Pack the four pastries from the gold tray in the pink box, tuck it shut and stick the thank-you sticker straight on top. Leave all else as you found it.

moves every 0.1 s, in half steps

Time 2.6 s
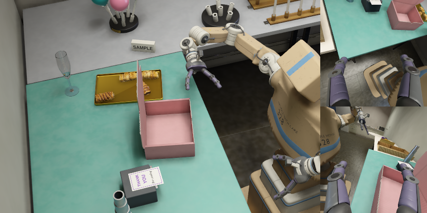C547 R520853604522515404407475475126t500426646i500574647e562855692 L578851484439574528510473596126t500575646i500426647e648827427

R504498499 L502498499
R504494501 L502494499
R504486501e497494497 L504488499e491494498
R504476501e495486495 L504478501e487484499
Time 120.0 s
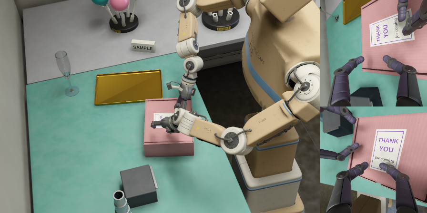C547 R492872581469586459484538591025t500480646i500521646e512789662 L474871562459578547588547500045t500531646i500469646e543805490

Rt500502500i500498500
Rt500505499i500494498
Rt500498501i500502501
hold
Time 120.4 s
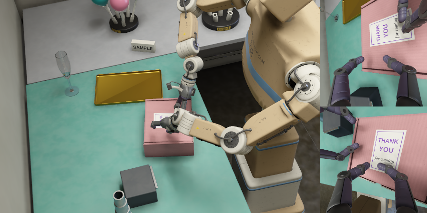C547 R492872581468586459484538591018t500483645i500517645e512789662 L474871562459578547588547500045t500531646i500469646e543805490

hold
R503498497
hold
hold
hold
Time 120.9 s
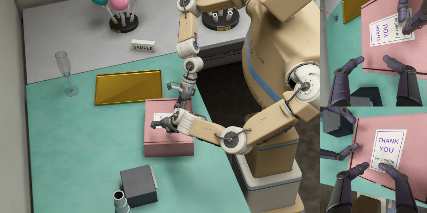C547 R492873581468586459484538591022t500480646i500519646e512789662 L474871562459578547588547500045t500531646i500469646e543805490

R502506501 L504510501
R505516503500502500500e498504494 L505522505500502500500
R505520503e500506494 L505524503
R502520501 L502520499
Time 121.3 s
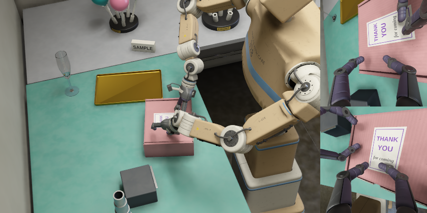C547 R492876582468586460485538591022t500480646i500519646e512790661 L475875563459578547588547499045t500531646i500469646e543806492

R504522499 L503512497
R504520499 L505508496
R504512499 L503506497
Ri500503502 Lt500505502
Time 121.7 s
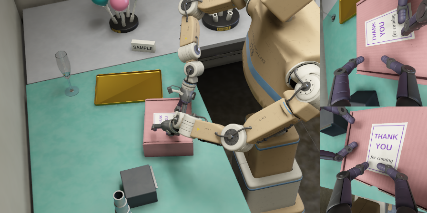C547 R492879582467586460485537592018t500480646i500515644e513792661 L475877563459578547588547499041t500527644i500469646e543806494

Ri500506503 Lt500507502
Ri500507504 Lt500508503
R505502495i500508504 Lt500508503
R505490495i500509505 Lt500509503
